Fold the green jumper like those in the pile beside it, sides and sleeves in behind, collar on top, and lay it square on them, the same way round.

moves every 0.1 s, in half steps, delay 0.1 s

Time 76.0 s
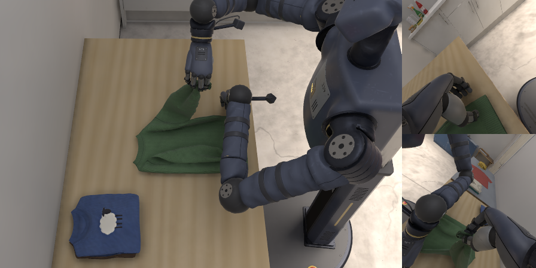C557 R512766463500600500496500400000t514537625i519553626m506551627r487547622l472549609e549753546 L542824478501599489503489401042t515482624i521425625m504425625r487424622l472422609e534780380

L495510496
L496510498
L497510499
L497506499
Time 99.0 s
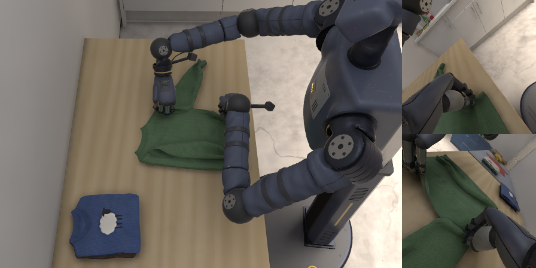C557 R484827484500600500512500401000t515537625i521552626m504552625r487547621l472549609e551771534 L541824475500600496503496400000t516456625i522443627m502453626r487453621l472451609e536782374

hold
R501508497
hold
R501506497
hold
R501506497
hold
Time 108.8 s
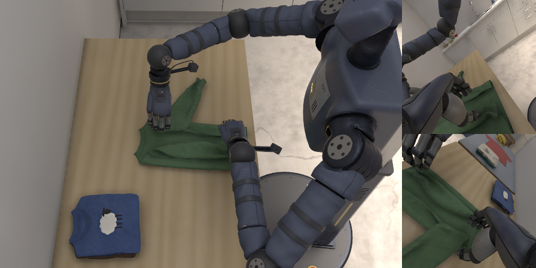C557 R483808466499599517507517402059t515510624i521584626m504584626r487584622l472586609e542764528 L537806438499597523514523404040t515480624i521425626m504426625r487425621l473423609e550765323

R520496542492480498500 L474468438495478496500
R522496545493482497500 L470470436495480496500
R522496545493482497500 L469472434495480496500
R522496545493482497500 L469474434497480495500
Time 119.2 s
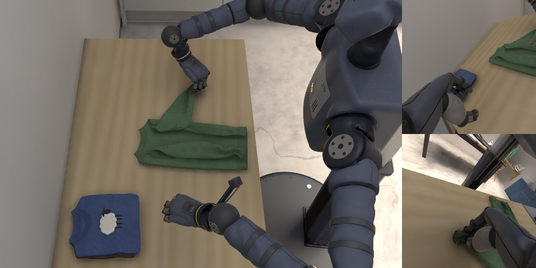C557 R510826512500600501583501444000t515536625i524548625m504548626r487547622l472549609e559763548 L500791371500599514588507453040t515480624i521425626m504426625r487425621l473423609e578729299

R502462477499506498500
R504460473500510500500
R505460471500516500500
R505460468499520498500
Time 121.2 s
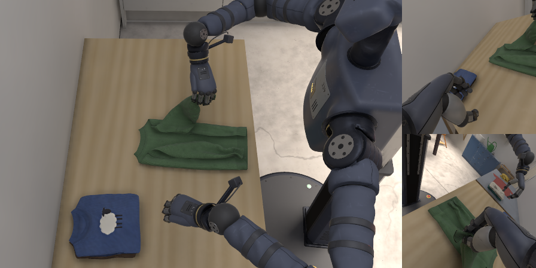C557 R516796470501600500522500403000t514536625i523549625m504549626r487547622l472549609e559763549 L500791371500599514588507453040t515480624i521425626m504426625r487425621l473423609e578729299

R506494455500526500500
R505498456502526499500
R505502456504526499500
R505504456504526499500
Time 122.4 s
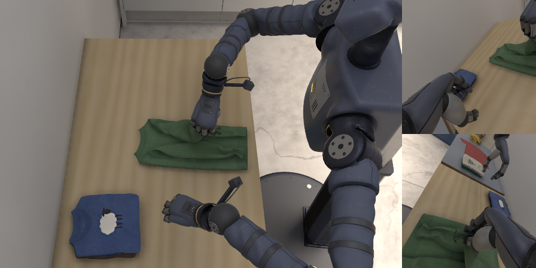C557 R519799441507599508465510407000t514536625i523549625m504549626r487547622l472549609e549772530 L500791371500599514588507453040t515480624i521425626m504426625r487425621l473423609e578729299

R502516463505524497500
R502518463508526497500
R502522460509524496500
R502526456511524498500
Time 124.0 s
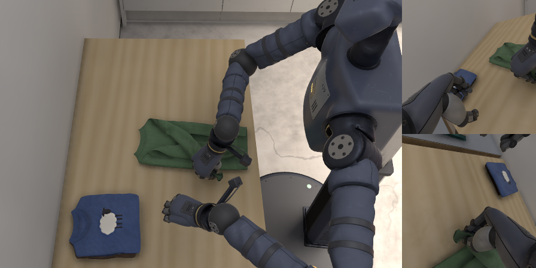C557 R520819417522595522424530442000t514536625i523549625m504549626r487547622l472549609e545781498 L500791371500599514588507453040t515480624i521425626m504426625r487425621l473423609e578729299

R502496506497498499500
R505492511496494501500
R507486517493490504500
R508484523492488506500
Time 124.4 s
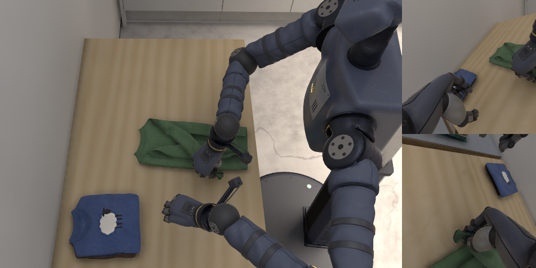C557 R521818418521596520426529439000t514536625i523549625m504549626r487547622l472549609e545781502 L500791371500599514588507453040t515480624i521425626m504426625r487425621l473423609e578729299

R513484530489486505500
R516484535489484505500
R516486539489484505500
R516488539487484506500
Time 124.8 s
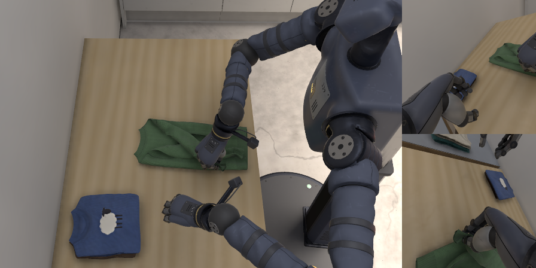C557 R523814425514598514432520429000t514536625i523549625m504549626r487547622l472549609e549781514 L500791371500599514588507453040t515480624i521425626m504426625r487425621l473423609e578729299

R518494538487482506500
R519498536489480505500
R518500534491480504500
R518502534492482503500
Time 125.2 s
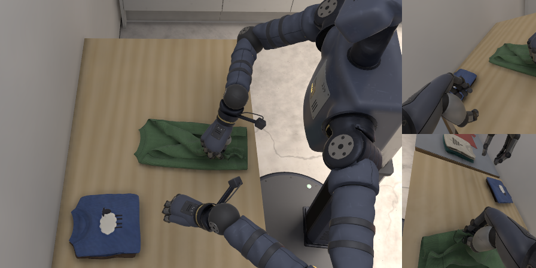C557 R527813433508599507442510419000t514536625i523549625m504549626r487547622l472549609e555779528 L500791371500599514588507453040t515480624i521425626m504426625r487425621l473423609e578729299

R519504536491482504500
R520504537492480506500
R521506536492480506500
R520506535491480504500
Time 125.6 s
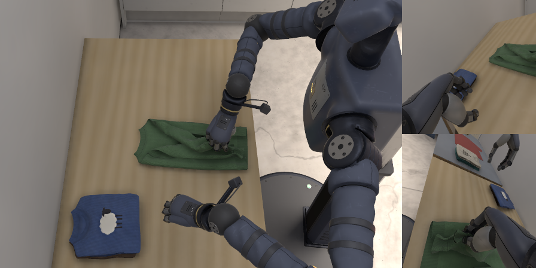C557 R531814441504600502455503411000t514537625i523549625m504549626r487547622l472549609e562776539 L500791371500599514588507453040t515480624i521425626m504426625r487425621l473423609e578729299

R519506533492480503500
R517506529493480504500
R519510528493480504500
R519512528492482503500
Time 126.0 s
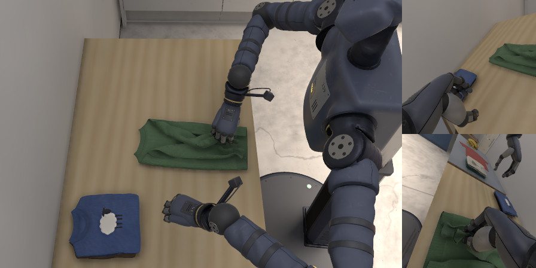C557 R535816447501600496469496405000t514537625i523549625m504549626r487547622l472549609e568771549 L500791371500599514588507453040t515480624i521425626m504426625r487425621l473423609e578729299

R518516531494482502500t504528488
R518522531496482501500
R517526525498484501500
R513524520498486501500
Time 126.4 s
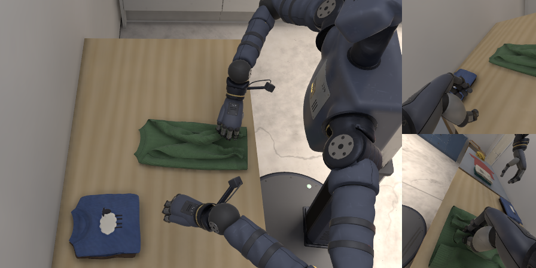C557 R539820454500600492482492402000t514537625i523549625m504549626r487547622l472549609e573767554 L500791371500599514588507453040t515480624i521425626m504426625r487425621l473423609e578729299

R509520513497488499500
R507514507499490498500
R502508503
hold
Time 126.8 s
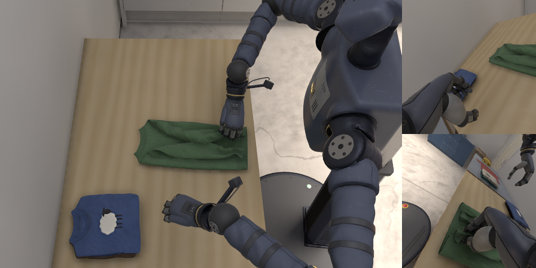C557 R541824456501600491490491401000t514537625i523549625m504549626r487547622l472549609e574766556 L500791371500599514588507453040t515480624i521425626m504426625r487425621l473423609e578729299

hold
hold
Rt503524490i497488494m501494496r500503500l500502501
Rt502508496i499503499m500507499r500511501l498510502
Rt501488500i498519501m500518501r499520501l499521501
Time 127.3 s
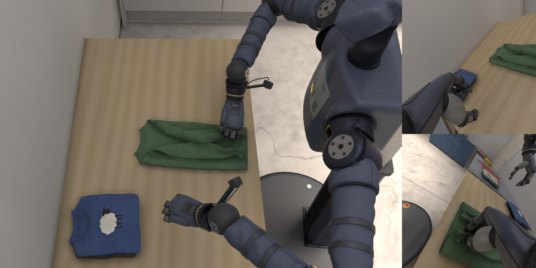C557 R541824456501600491490491401000t515538624i524551625m504551626r487550622l471552610e574767555 L500791371500599514588507453040t515480624i521425626m504426625r487425621l473423609e578729299

Rt500480500i498521500m500527501r500528501l501524499
Rt500477500i498518499m500520499r501519499
Rt500488500i499512499m500510498l502510499
R500500500498500501500t500497500i499506500
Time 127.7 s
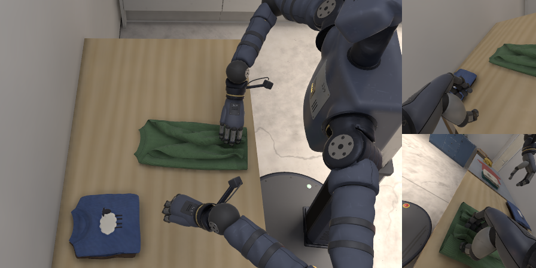C557 R541824456501600491490491401042t515517624i521573625m504576625r488575622l472576609e574767555 L500791371500599514588507453040t515480624i521425626m504426625r487425621l473423609e578729299

Rl500502500
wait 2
R500498500
hold
R500498500
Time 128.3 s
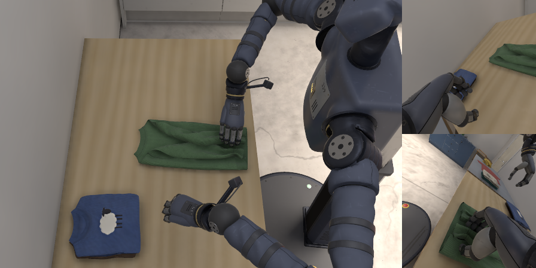C557 R541824456501600490490490401043t515518624i521576625m504576625r488576622l472578609e574766556 L500791371500599514588507453040t515480624i521425626m504426625r487425621l473423609e578729299

R500498500
R500496500
hold
hold
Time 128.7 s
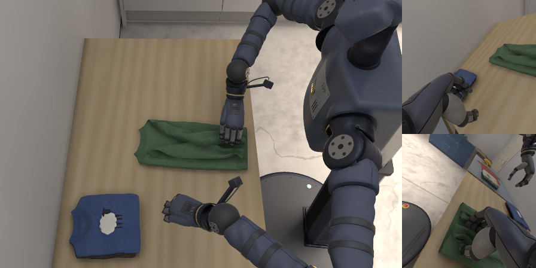C557 R541823456501600490490491401043t515518624i521576625m504576625r488576622l472578609e574766556 L500791371500599514588507453040t515480624i521425626m504426625r487425621l473423609e578729299

R500498500
hold
R501496502
hold
hold
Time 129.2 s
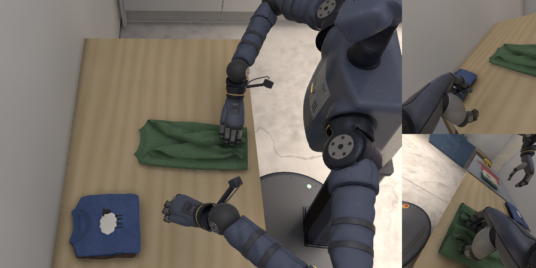C557 R541822456501600490490491401043t515518624i521576625m504576625r488576622l472578609e574766556 L500791371500599514588507453040t515480624i521425626m504426625r487425621l473423609e578729299

hold
R502496499e494492499 L500496500
R502486499e494482499 L500486500e500484500
R500472500e497472499 L500472500e500470500
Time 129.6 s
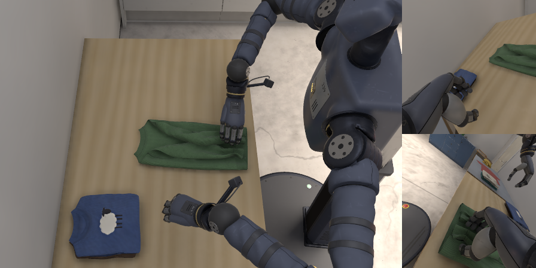C557 R541821456501600490490491401043t515518624i521576625m504576625r488576622l472578609e573764556 L500790371500599514588507453040t515480624i521425626m504426625r487425621l473423609e578727299

R500460500e500464500 L500458500e500462500
R500450500e498458501 L501448502e502458499
R500454500e498458501 L503454501e502460499
R500460500e500460500 L500460500e500462500
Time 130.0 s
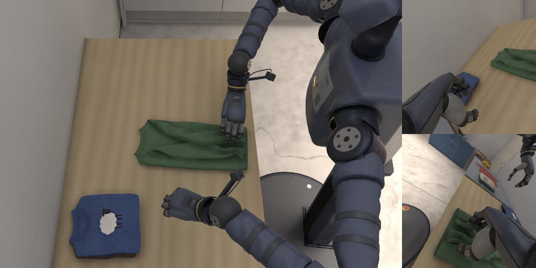C557 R541811456500600490490490401043t515518624i521576625m504576625r488576622l472578609e573755556 L500779372500599514588507453040t515480624i521425626m504426625r487425621l473423609e579719298

R500462500e500462500 L500464500e498460501
R500464500e499464498 L500464500e498462501
R500466500e499464498 L500464500e500464500
R500464500e502464499 L502464499e500464500
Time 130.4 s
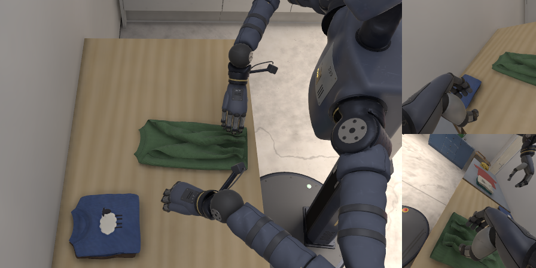C557 R541803456501600490490491401043t515518624i521576625m504576625r488576622l472578609e573747556 L500771372500599514588507453040t515480624i521425626m504426625r487425621l473423609e578710298

R500460500e500462500 L500460500e500462500
R500462500e500462500 L500464500e500462500
R500464500e500462500 L500464500e500462500
R500472500e501464497 L500470500e498464501
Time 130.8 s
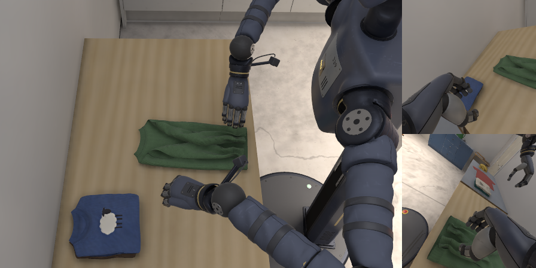C557 R541795456501600490490490401043t515518624i521576625m504576625r488576622l472578609e573739556 L500763371500599514588507453040t515480624i521425626m504426625r487425621l473423609e578702298

R500484500e501474497 L500482500e498474501
hold
hold
hold
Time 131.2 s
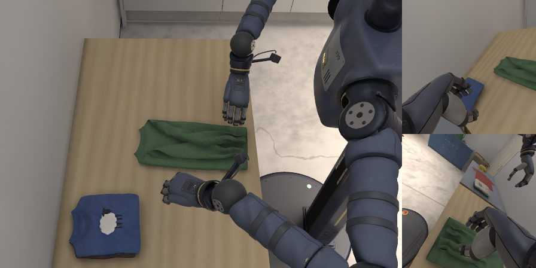C557 R541793456501600490490490401043t515518624i521576625m504576625r488576622l472578609e573736556 L500761371500599514588507453040t515480624i521425626m504426625r487425621l473423609e578699299

hold
R501498502
R495498503500502500500 L498502504t500501500i500499500m500499500r500499500l500499500
R486498507500506500500 L493506512500498500500
R473500513499512498500 L487514520502496499500
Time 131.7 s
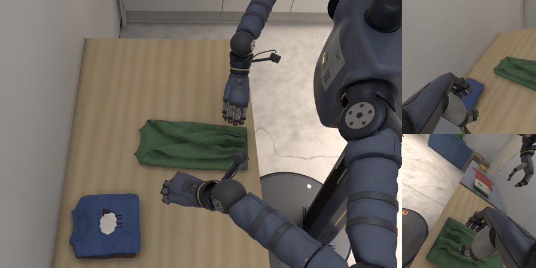C557 R540792456500600490489490401043t515518624i521576625m504576625r488576622l472578609e573735556 L500761372500599514588507453041t515481624i521425626m504425625r487425621l473423609e577700299

R460500519499518496500 L478522529501496497500t500501500
R449500524499524496500 L473528535501496497500
R441502527498528497500 L470532541502494499500
R439504528497528495500 L469534544503494498500
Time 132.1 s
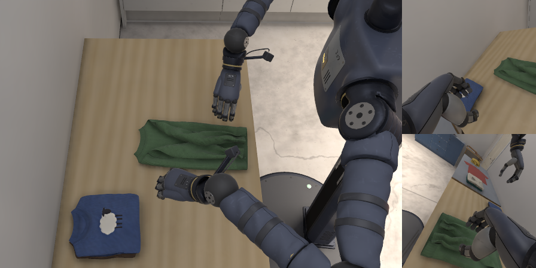C557 R530793461502599490474490404043t515518624i521576625m504576625r488576622l472578609e574734557 L495767379501599515589506456042t515481624i521425626m504425625r487424621l473422609e568709302

R441504527497528495500 L469534544503494498500
R443504526498530497500 L469534544502494499500
R443504526498530497500 L471534543502494499500
R444504525497530495500 L471532540502494499500
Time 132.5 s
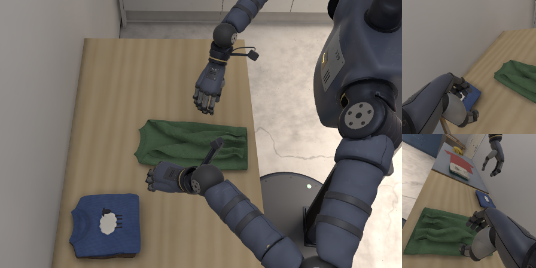C557 R518794467503599487453490412043t515518624i521576625m504576625r488576622l472578609e573734557 L488774389502599517591505460042t515482624i521425626m504425625r487424621l473422609e559719309

R447506521497530495500 L471532540503494498500
R450506519498530497500 L474532541503494498500
R452506517498530497500 L476532540502494499500e468530535
R453508516498528497500 L476532537502494499500
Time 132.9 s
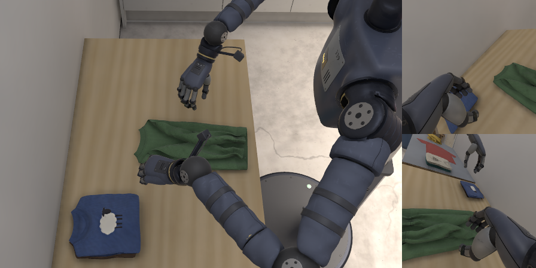C557 R506795471503599484434490426043t515518624i521576625m504576625r488576622l472578609e572736555 L482782398503598519593504464042t515482624i521425626m504425625r487424621l473422609e552727317

R454508514498528497500 L476532537502494499500
R457508511498530494500 L480532535502494496500
R459508508498530494500 L482532534502494496500
R461510506498528497500 L481532537502494499500
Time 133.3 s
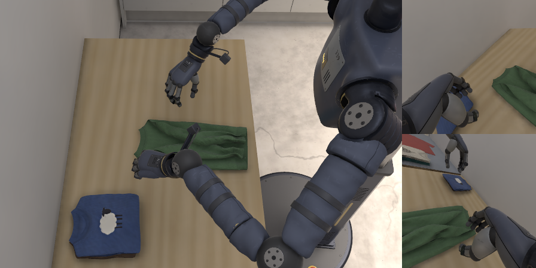C557 R496797474503598481419492442043t515518624i521576625m504576625r488576622l472578609e570740551 L477789406505598521595502468042t515482624i521425626m504425625r487424621l473422609e546733325

R461510502498528497500 L480536539502494499500
R457516500499526496500 L478540543502494499500
R448522498499522496500 L475546550502494499500
R446528497499520496500 L475552553499494498500
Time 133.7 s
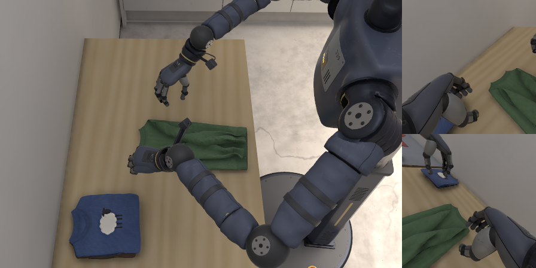C557 R486800474503598479409494460043t515518624i521576625m504576625r488576622l472578609e567745545 L473797415505597522596501473042t515482624i521425626m504425625r487424621l473422609e542741335

R446534497499520496500 L476556554499494498500
R449542495501520494500 L476556554499494498500
R453550490501522494500e469518449 L478554553499494498500
R460552486501522497500 L480552549499494498500
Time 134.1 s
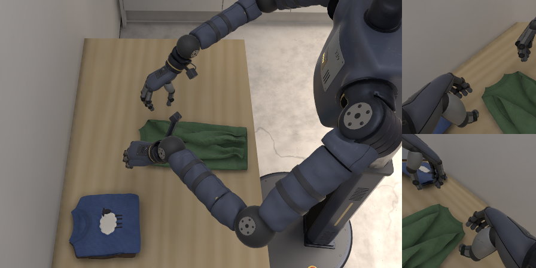C557 R475808473504598478403499474043t515518624i521576625m504576625r488576622l472578609e560749535 L467810427506597522597499477042t515482624i521425626m504425625r487424621l473422609e538747351

R466550484501520497500 L485548543500494500500
R476544485501518497500 L490540533500496500500e493510548
R484532487501512497500 L494528523500496500500
R493520490501508497500 L497514514
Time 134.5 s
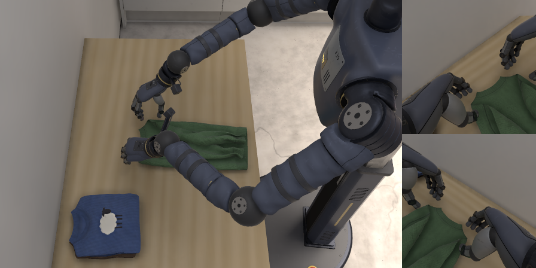C557 R468819470504597478401501489043t515518624i521576625m504576625r488576622l472578609e556753524 L464819435506597522598498480042t515482624i521425626m504425625r487424621l473422609e536750362

R498508497
L500500500
hold
hold
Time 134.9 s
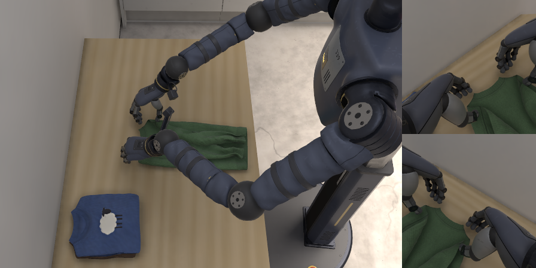C557 R467820469504597478400502491043t515518624i521576625m504576625r488576622l472578609e556753523 L464821437506597522598498481042t515482624i521425626m504425625r487424621l473422609e536751363

hold
R500502500t500497500i500503500m500503500r500503500l500503500 L500502500t500503500i500497500m500497500r500497500l500497500
R499504498
R499506498i500502500 L498506501
R497506499 L496508501
R497510499 L496510501501500497500
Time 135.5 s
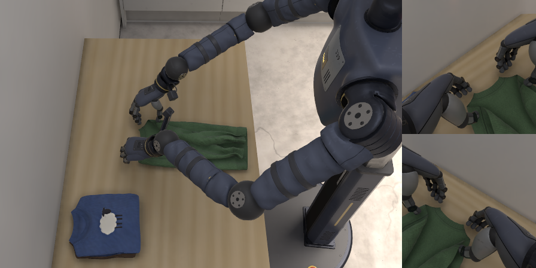C557 R467822469504597478400502491048t515516624i521578625m504579625r488578622l472581609e556753522 L463822437506597522598498481047t515484624i521422626m504422625r487422621l473420610e536751364

R497512499 L496510501
R499512498499498498500 L497510499
R499510498 L497510499
R497510499 L498510501
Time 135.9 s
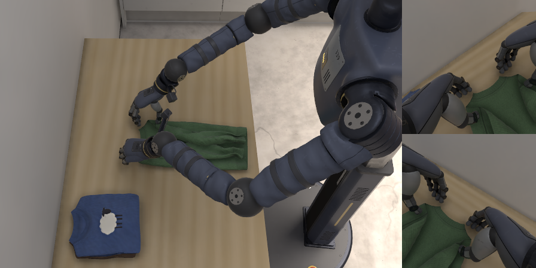C557 R467824469505597477401503490048t515515624i521578625m504579625r488578622l472581609e555753521 L462824437507597522598497481048t515484624i521422626m504422625r487422621l473420610e536751366

R497508499 L498510501499500498500
R498506501 L498508501
R499504498
hold
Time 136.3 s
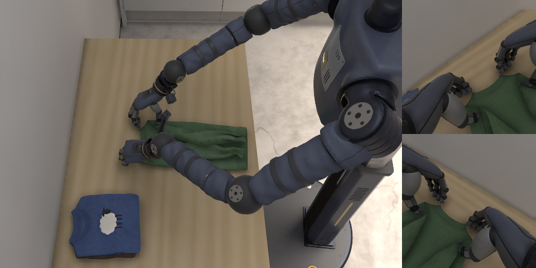C557 R466826469505597477401503490048t515515624i521578625m504579625r488578622l472581609e555754519 L462826437508597522598496481048t515484624i521422626m504422625r487422621l473420610e536751368

L500500500
hold
hold
hold
R500504500 L500502500
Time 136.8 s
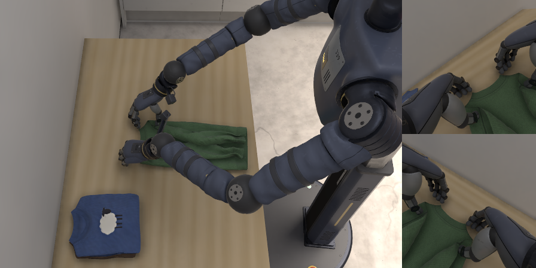C557 R466826468505597477401503490048t515515624i521578625m504579625r488578622l472581609e555754519 L462826437508597522598496481048t515484624i521422626m504422625r487422621l473420610e536751368

R502506499 L500504500
R502506499
R502506499 L501502502
R502508499 L501504502
